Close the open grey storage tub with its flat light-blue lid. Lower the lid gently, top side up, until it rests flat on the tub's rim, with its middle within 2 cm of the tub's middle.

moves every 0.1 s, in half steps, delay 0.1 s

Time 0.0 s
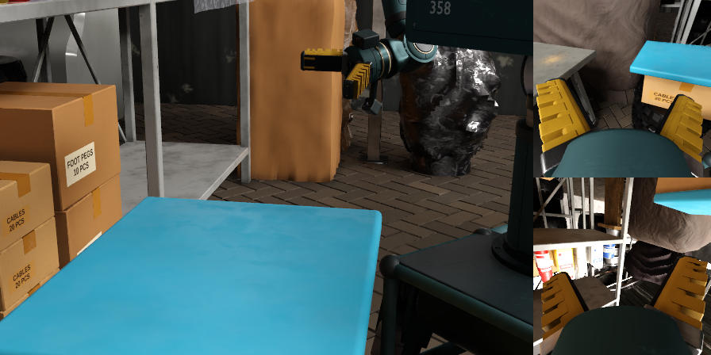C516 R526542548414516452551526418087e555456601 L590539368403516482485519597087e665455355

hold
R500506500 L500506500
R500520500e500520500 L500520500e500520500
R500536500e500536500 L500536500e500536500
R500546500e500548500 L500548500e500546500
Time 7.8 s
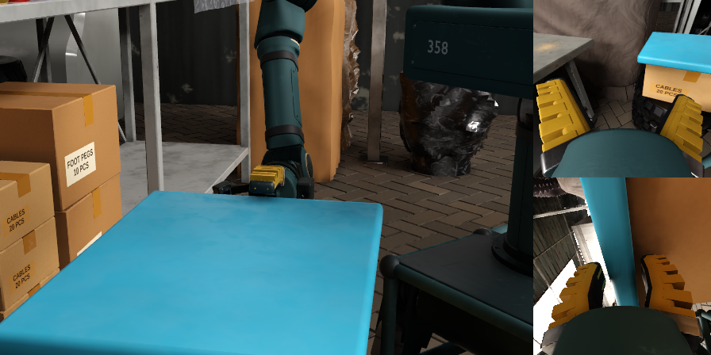C516 R501576475480500402500600500044e512505568 L590552368403516482485519597087e665468355

R493500469
R496500482
hold
hold
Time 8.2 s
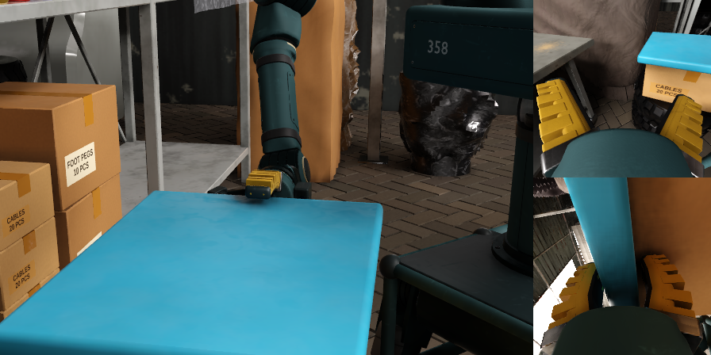C516 R500576471480500402500600500044e511506566 L590552368403516482485519597087e665468355

R500500500500502498460
R500500500500500498460
R500500500500500500460
hold
R500500500500500500461
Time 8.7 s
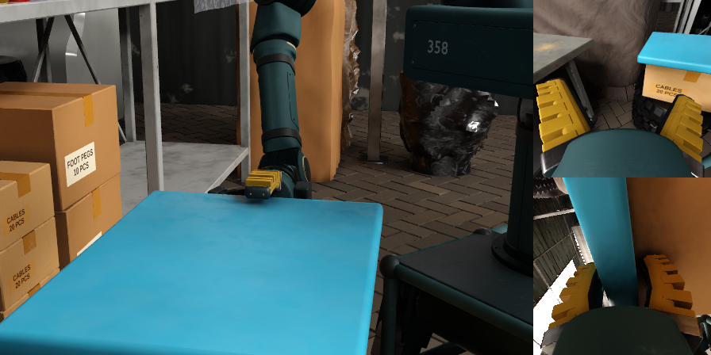C516 R500576471480500402500600500031e511506566 L590552368403516482485519597087e665468355

hold
hold
R500490498
R500478498
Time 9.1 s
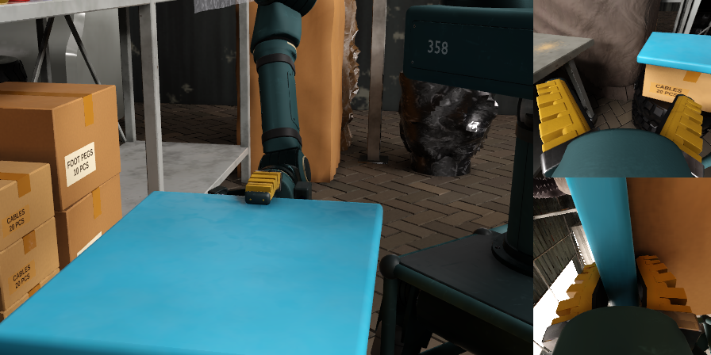C516 R500576471480500402500600500027e511505566 L590552368403516482485519597087e665468355

R500458500500500500500e500472518
R500442500e502462524
R500432500
R500432500
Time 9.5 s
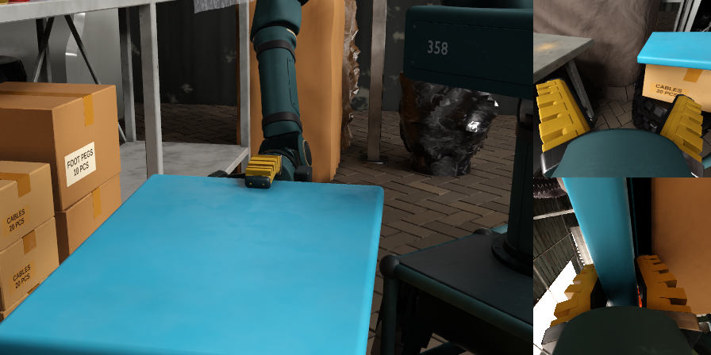C516 R500565471480502402501600502029e511497570 L590552368403516482485519597087e665468355

R500444500
R500458500
R500478498
hold
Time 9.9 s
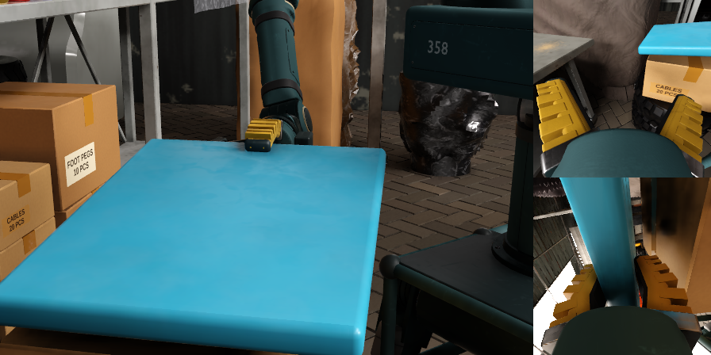C516 R500557471480502402501600502029e510490573 L590552368403516482485519597087e665468355

R500498500
R500498500494500501500
hold
R502498502492500501500
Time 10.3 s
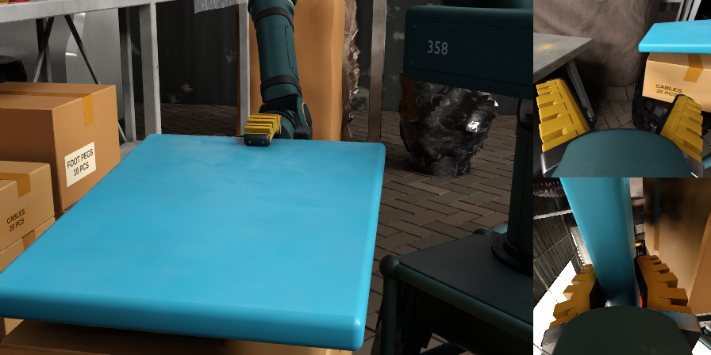C516 R500557471480502402500600502029e510490573 L590552368403516482485519597087e665468355

R505494515
R511490529494500501500e514488519
R519484550e523478530
R525480569494500501500e528464539
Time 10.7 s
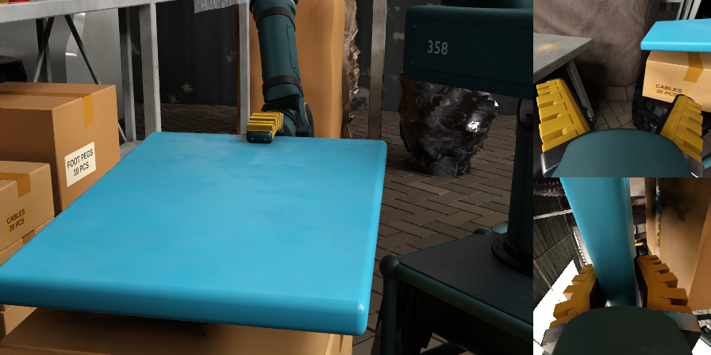C516 R501555476480500402500600500029e513487576 L590552368403516482485519597087e665468355

R526478585494504501500e532456541
R523474597492508501500e542448548
R516474604492512501500e548452547
R508476605494514501500e554456545
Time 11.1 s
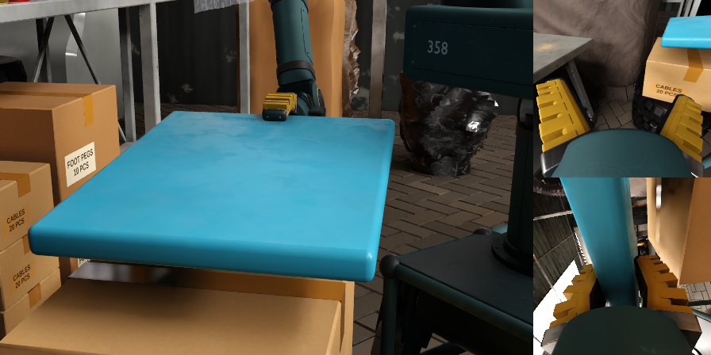C516 R507550497476499403500600499029e520477585 L590552368403515482485519597087e665468355

R500480608494520501500
R494482608494526501500
R486486607496530502500
R481492609496532502500e557478532
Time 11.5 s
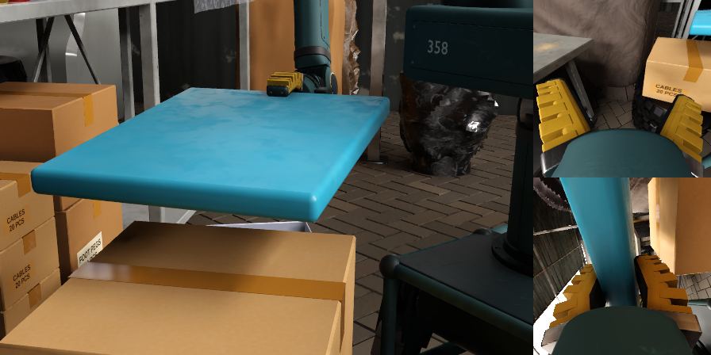C516 R506547520459498409500600498029e532468592 L590552368403516482485519597087e665468355

R482500605496534502500e557488530
R482506607496536502500e558494528
R484514601498536502500e554504523
R486522599498536502500e552514521
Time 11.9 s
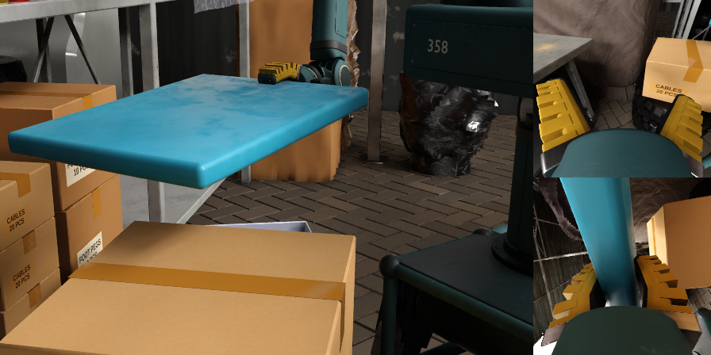C516 R503548542437499422500600499029e543466597 L590552368403516482485519597087e665468355

R493530598498536500500
R497538596498536500500
R505550593500536500500
R510556587500534500500
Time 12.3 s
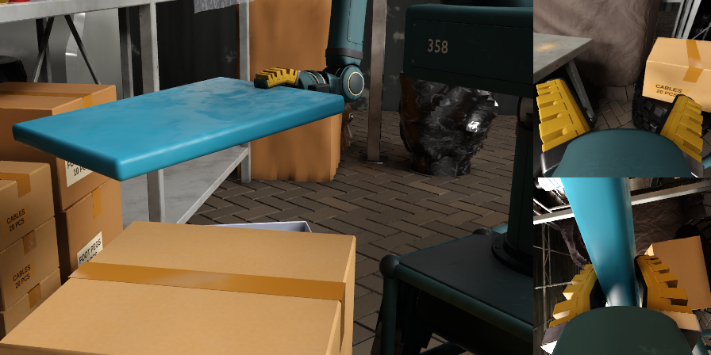C516 R502554560421501439502600500029e553472600 L590552368403516482485519597087e665468355

R518564584500532498500
R525572579500530498500e528558501
R529576571500528498500e522562496
R532578565500526498500
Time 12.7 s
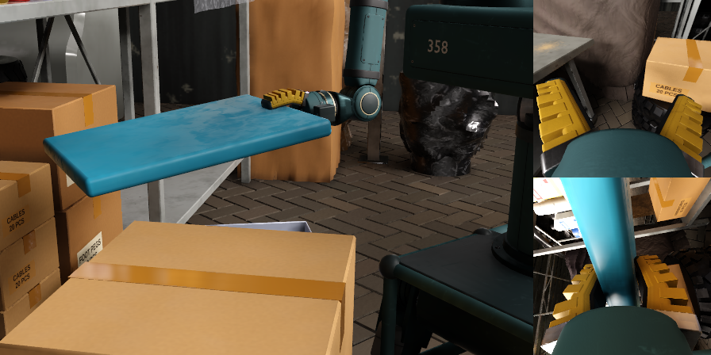C516 R506568577409505459505600501029e559483601 L590552368403516482485519597087e665468355

R536582562500524496500
R541586558500524496500e518578484
R541586552500522496500e516580477
R540582548502518498500
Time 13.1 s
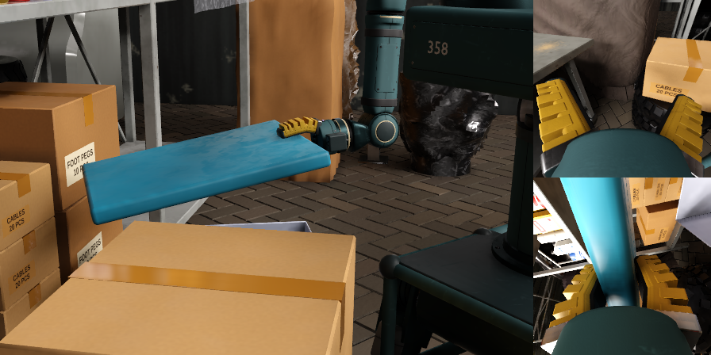C516 R515585590403510476510599501029e564498598 L590552368403516482485519597087e665468355

R538576544502516498500
R533564533500514498500
R524546524500512500500
R517532516500508502500
